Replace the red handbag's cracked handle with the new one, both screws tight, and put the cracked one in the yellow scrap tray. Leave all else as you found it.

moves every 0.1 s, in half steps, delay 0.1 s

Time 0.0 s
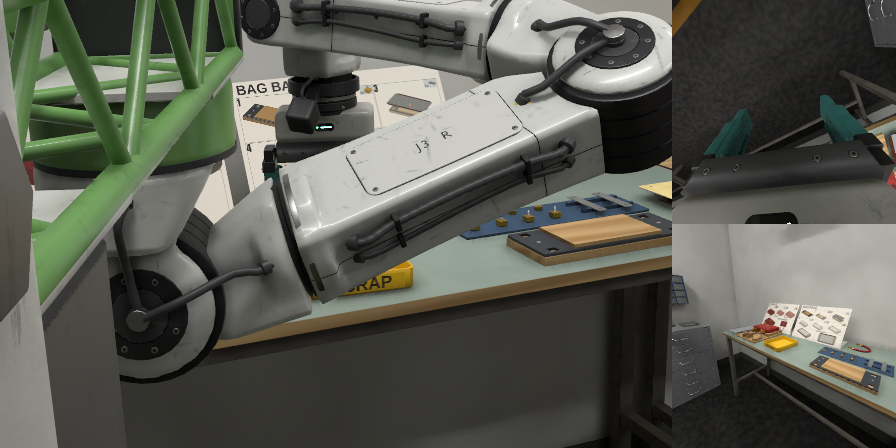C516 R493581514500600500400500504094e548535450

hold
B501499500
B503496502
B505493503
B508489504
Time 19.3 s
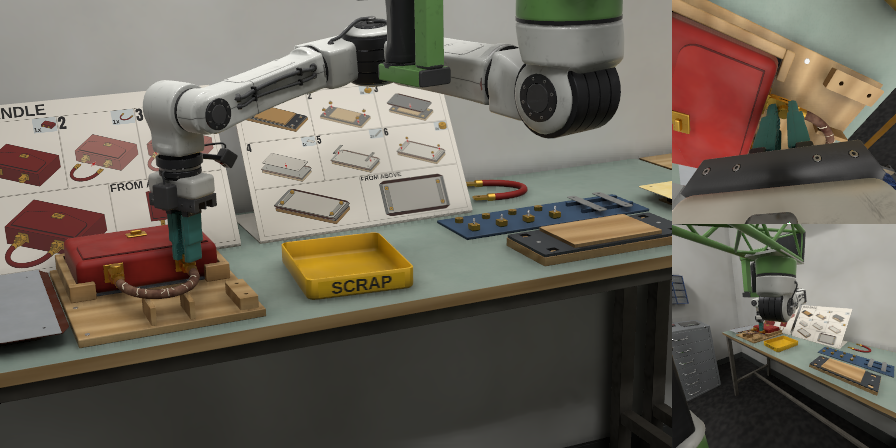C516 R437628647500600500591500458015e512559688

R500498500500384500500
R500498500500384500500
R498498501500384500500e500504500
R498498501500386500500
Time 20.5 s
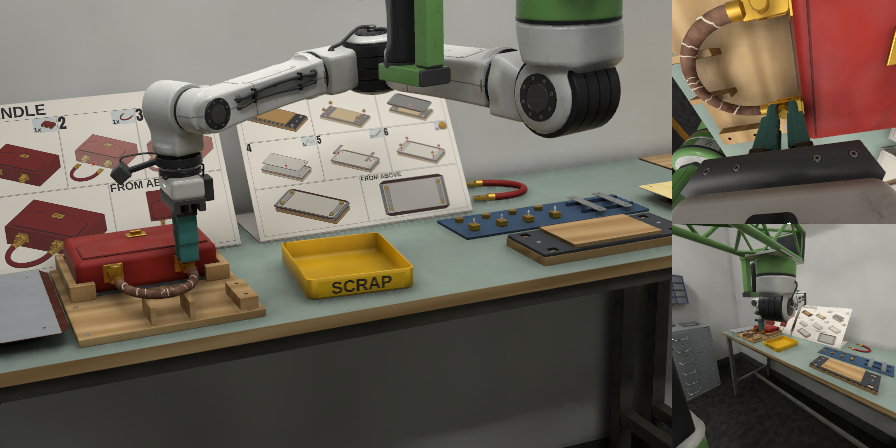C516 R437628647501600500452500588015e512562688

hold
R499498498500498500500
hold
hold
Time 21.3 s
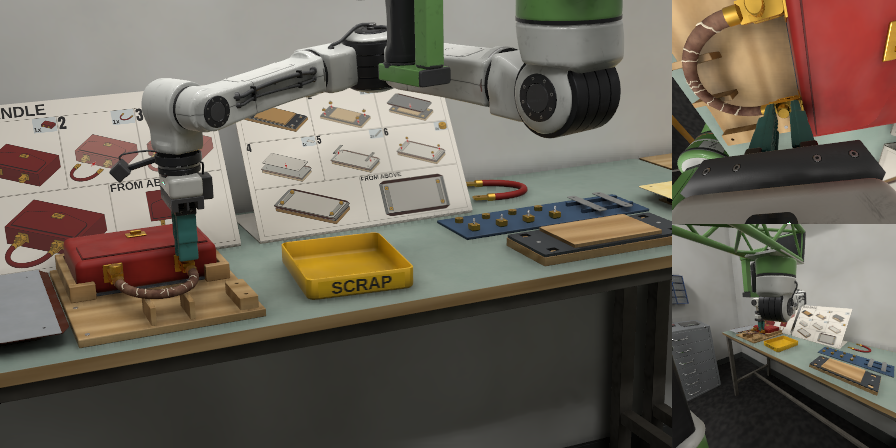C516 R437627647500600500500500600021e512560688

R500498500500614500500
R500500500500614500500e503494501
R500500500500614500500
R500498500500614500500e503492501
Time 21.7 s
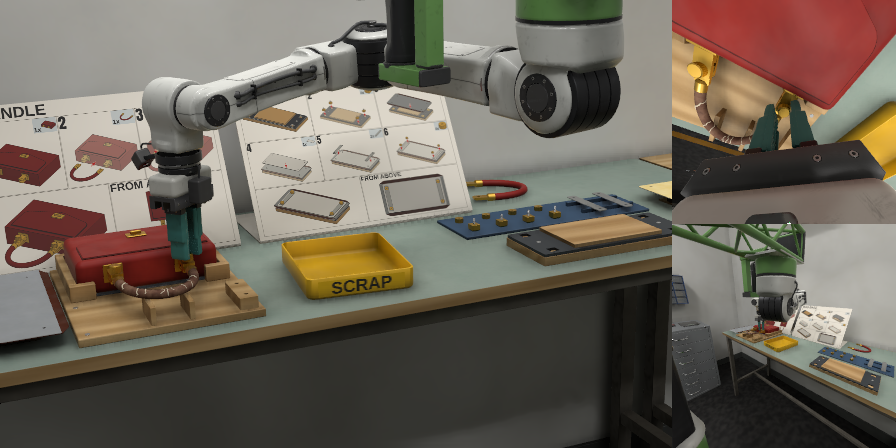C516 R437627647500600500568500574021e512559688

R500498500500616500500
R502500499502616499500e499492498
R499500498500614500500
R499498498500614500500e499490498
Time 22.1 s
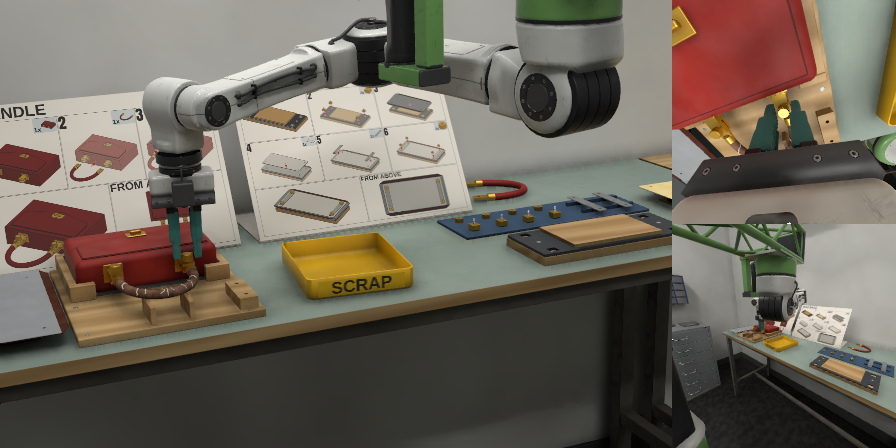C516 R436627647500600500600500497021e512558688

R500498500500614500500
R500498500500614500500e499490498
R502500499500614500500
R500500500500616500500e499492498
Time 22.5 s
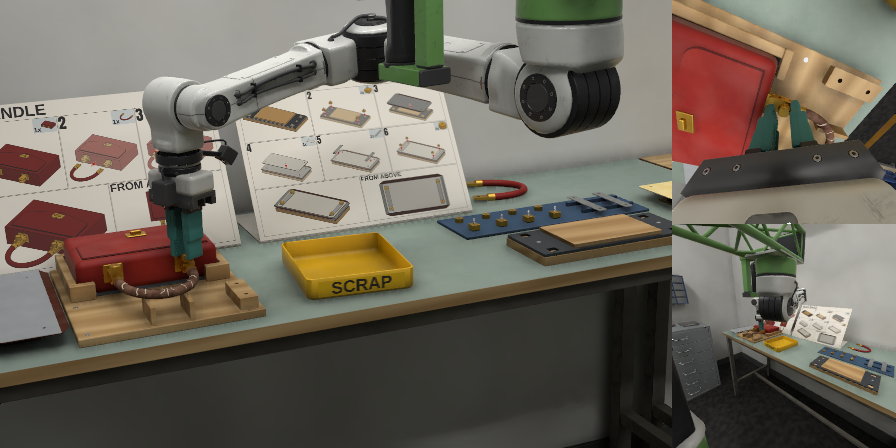C516 R437627647500600500563500423021e512556688

R500500500500616500500
R500498500500614500500e499490498
R500498500500614500500
R500498500500614500500e499486496
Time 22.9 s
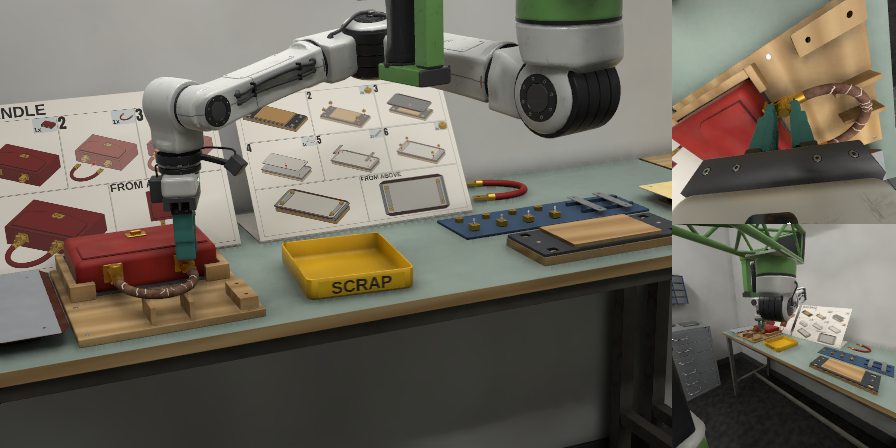C516 R436627647500600500483500401021e511554687

R502502499500614500500
R502498499500614500500e502488499
R500500500498616501500
R500506500500616500500e499490496
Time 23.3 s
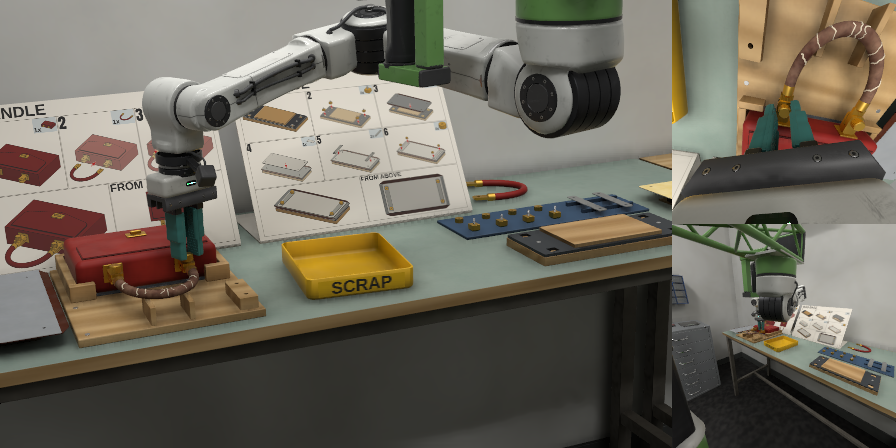C516 R436627647500600500414500448021e511552687

R500508500500588500500
R500502500500542500500
R501500502500512500500
hold
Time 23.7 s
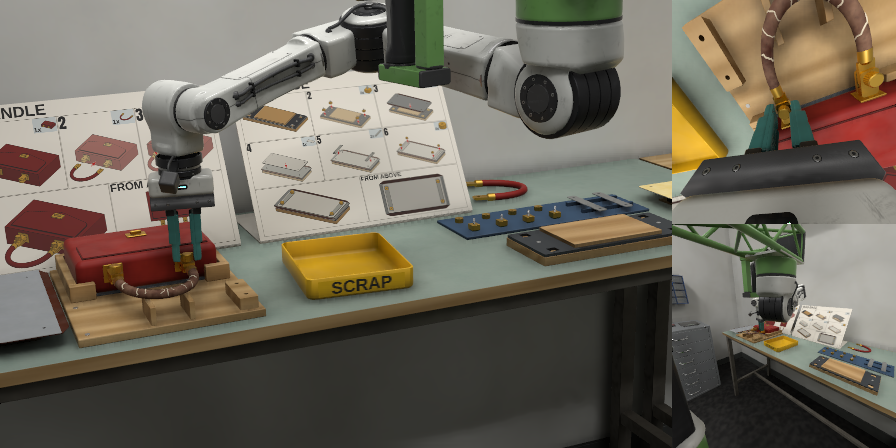C516 R436628647500600500401500487021e511552686

hold
R500498500500500500480
hold
hold
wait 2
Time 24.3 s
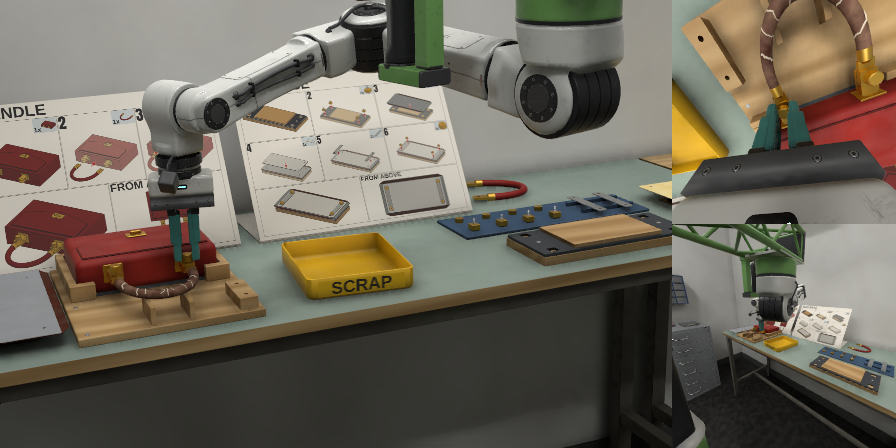C516 R436628647500600500401500487015e511552686

hold
R502500499500474500500
R502500499500428500500e501504502
R502500499500396500500
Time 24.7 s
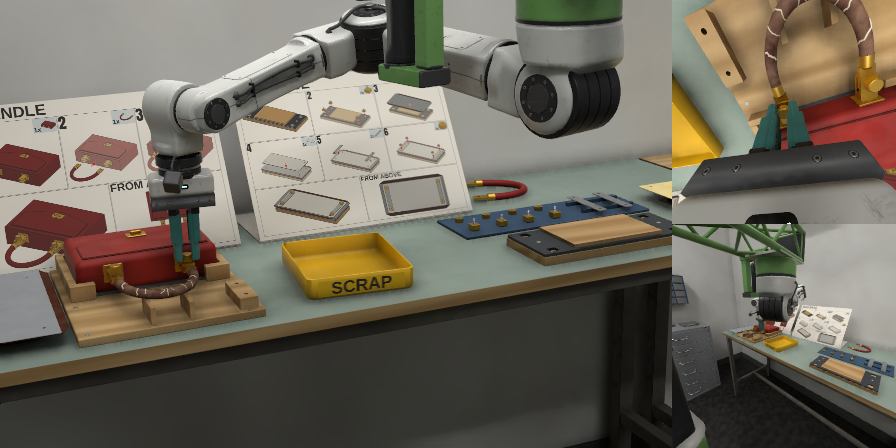C516 R436628647500600500411500454015e511552687

R502500499500386500500e504510505
R502500499500386500500
R502500499500386500500e501506502
R502500499500386500500
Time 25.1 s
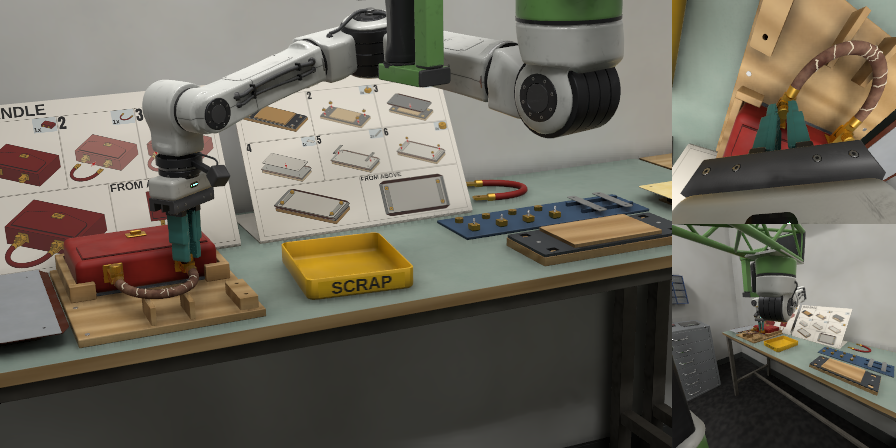C516 R436628647500600500466500406015e511554687

R502500499500386500500e501508502
R502500499499386498500
R502500499500384500500e498510501
R502500499500384500500
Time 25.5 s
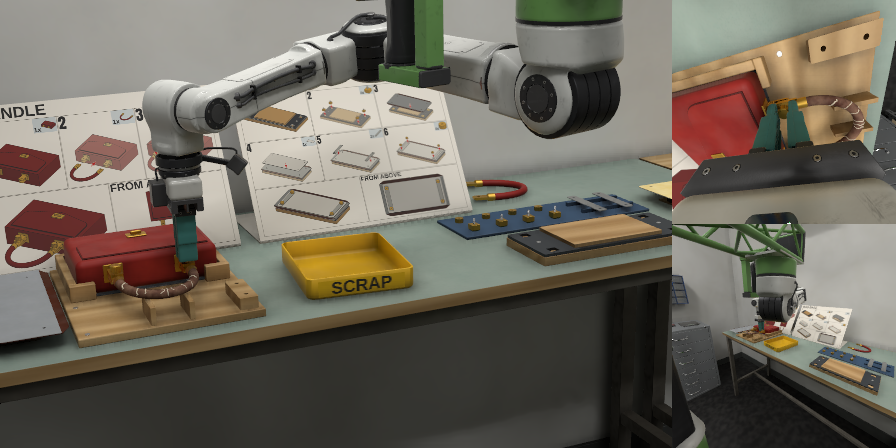C516 R436628647500600500549500413015e512556688

R502500499500386500500e501506502
R500500500500386500500
R500500500500386500500e500504500
R500498500500386500500
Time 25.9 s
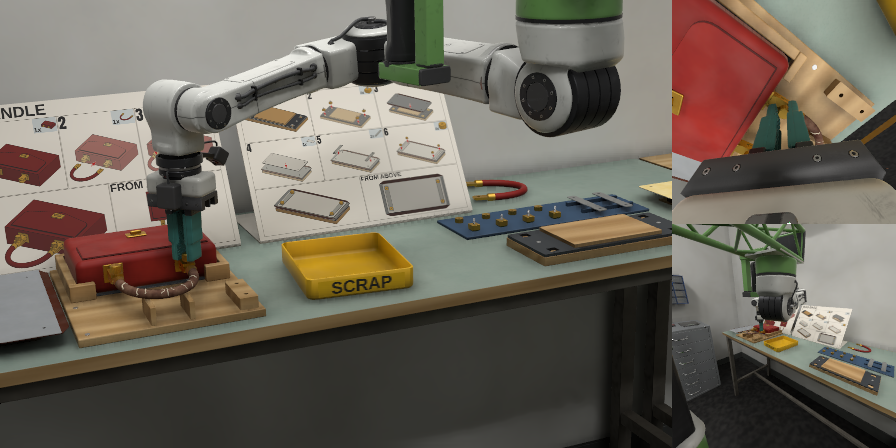C516 R436628647500600500598500479015e512558688

R500498500500386500500e500502500
R500498500500384500500
R500498500500384500500e500502500
R500498500500386500500
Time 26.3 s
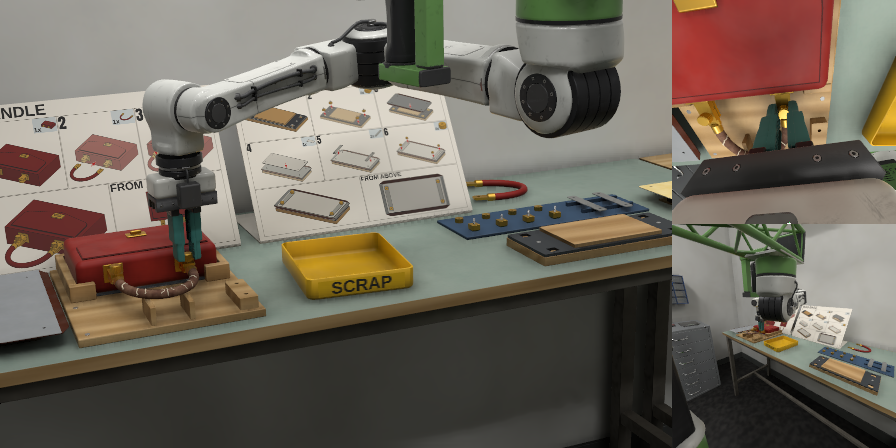C516 R437628647500600500580500560015e512559688

R500498500500386500500e500502500
R500498500500386500500
R500498500500386500500e500502500
R500498500500386500500
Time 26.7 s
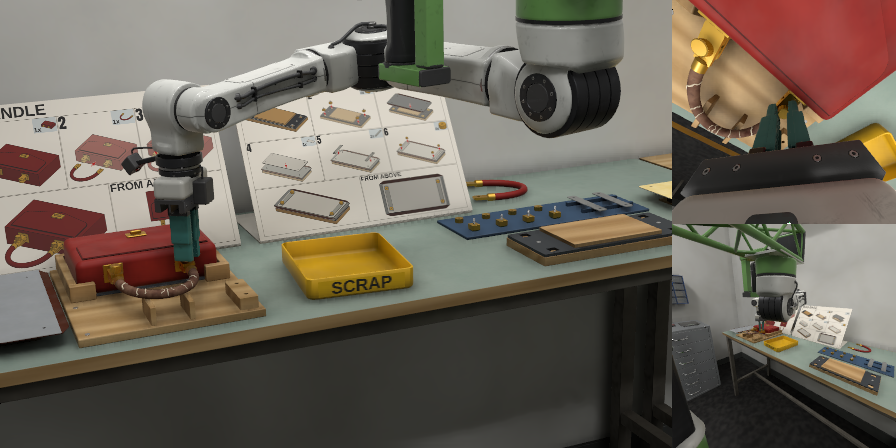C516 R437628647500600500508500600015e512560688

R500498500501386502500e497502499
R500498500500410500510
R500498500500456500506
hold
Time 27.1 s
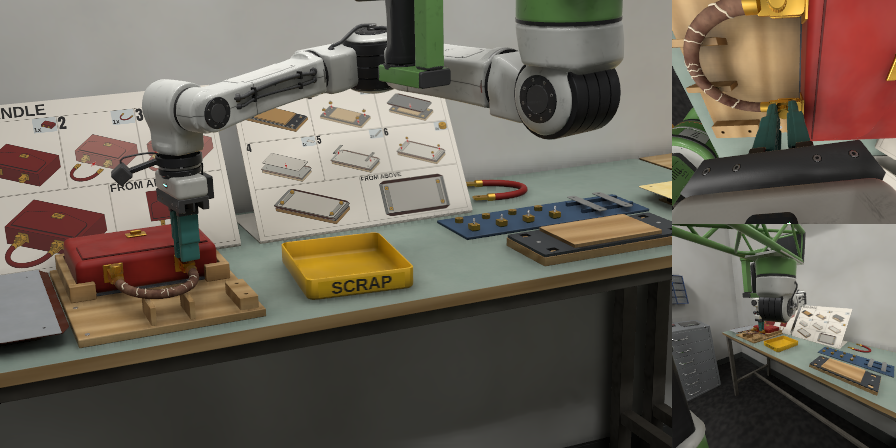C516 R437628647500600500448500586015e512561688

hold
R500500500500500500500
hold
R502498499500526500500
R502494499500572500500e500492500
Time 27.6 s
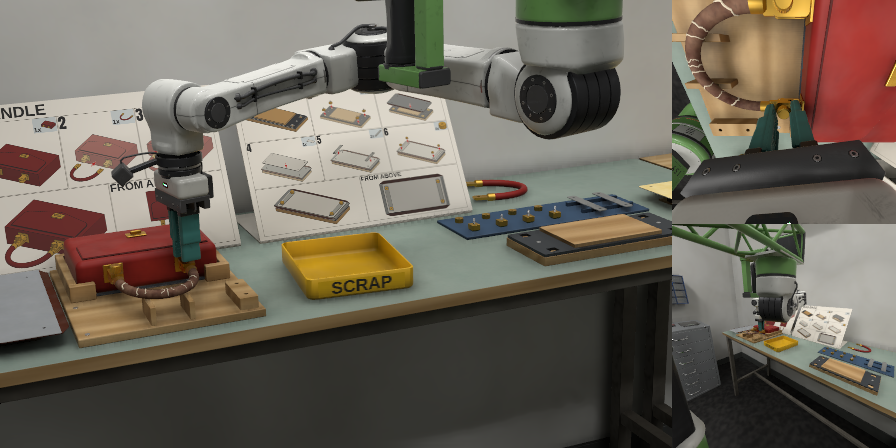C516 R437627647500600500454500589021e512561688

R500494500500602500500
R500496500500612500500e497490497
R500500500500616500500
R500498500500616500500e500494500
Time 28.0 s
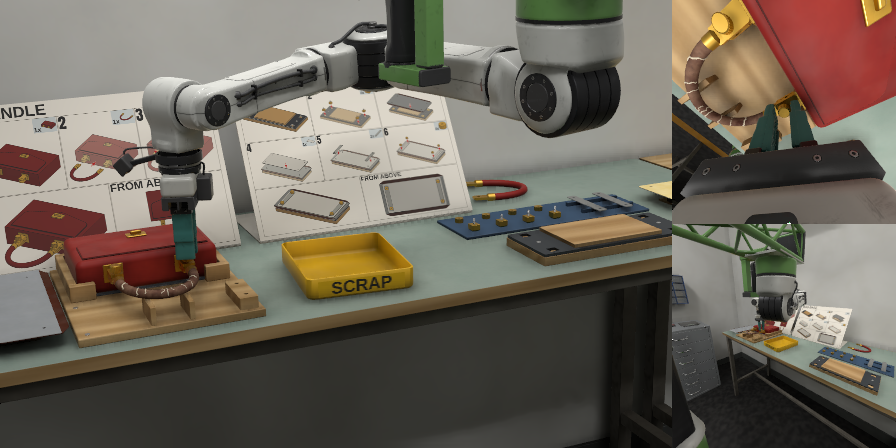C516 R436627647500600500522500598021e512559688

R500498500500614500500
R500500500500614500500e497492497
R499500498500616500500
R500498500500616500500e499488498
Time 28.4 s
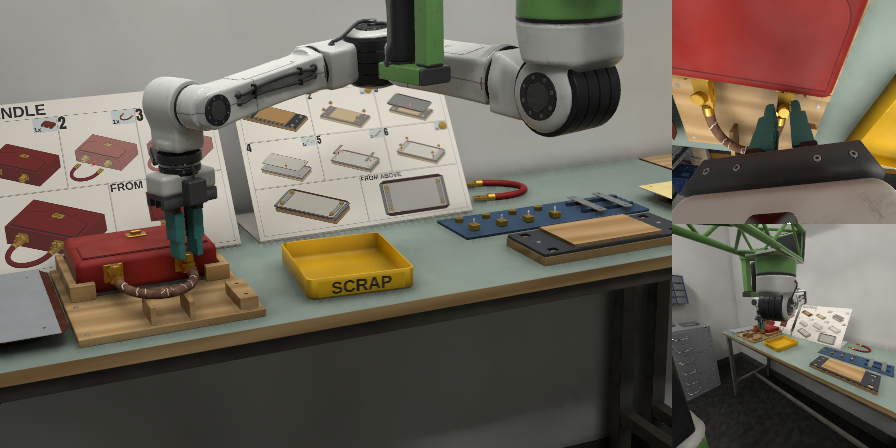C516 R436627647500600500588500547021e512558688

R502498499500614500500
R500500500500614500500
R500500500500616500500e499492498
R500498500500616500500
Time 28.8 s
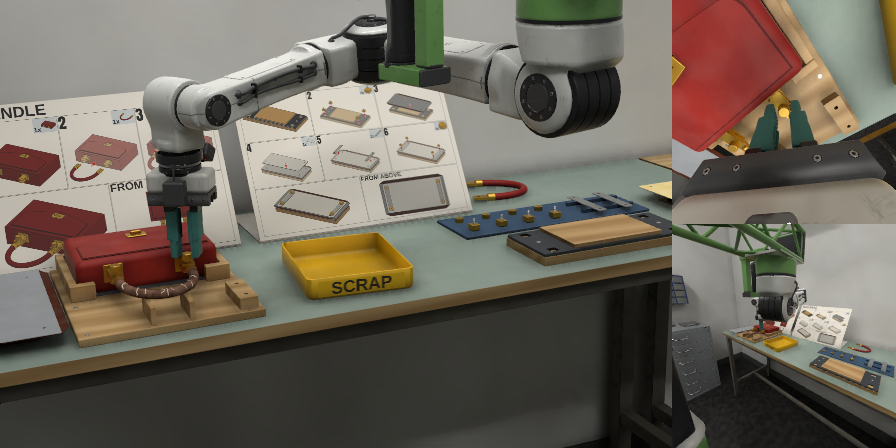C516 R436627647500600500593500464021e512556688

R502498499500614500500e497492497
R500500500500614500500e499492498
R500498500500616500500e496488495
R500500500500616500500
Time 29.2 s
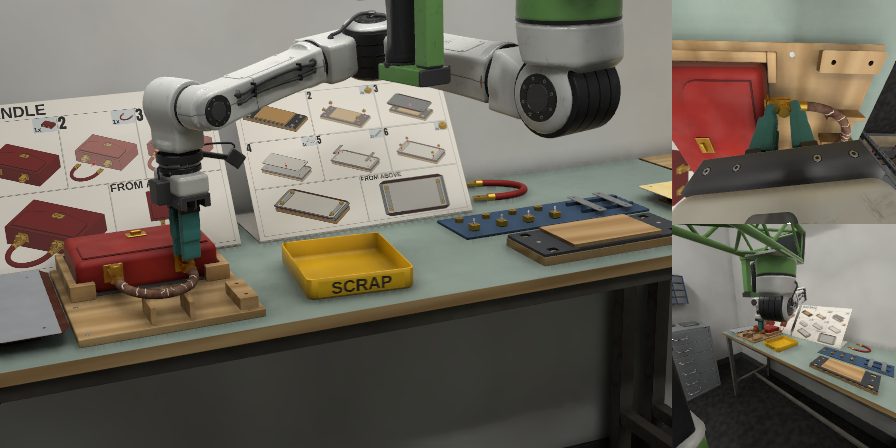C516 R436627647500600500523500403021e511554687

R502500499500614500500e499490498
R500500500498614501500
R500498500498616501500e499488498
R500500500500616500500
